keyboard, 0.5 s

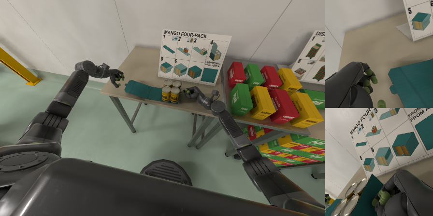R 121 501 459, -96 21 21, 21 0 98, 0, tips 21 44 80, 19 41 121, 6 44 74, -10 40 66, -22 39 60. L -275 507 546, 36 93 -8, -21 0 -98, 22, tips 16 -21 107, 17 -72 107, 6 -43 74, -10 -40 66, -22 -39 60. Base. Head 12 54. Camera 555, -1 83 56, 100 1 0

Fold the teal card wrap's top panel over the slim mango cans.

L> d28 f32 s8 k3 q2 l16 x1 thumb 0 -1 0
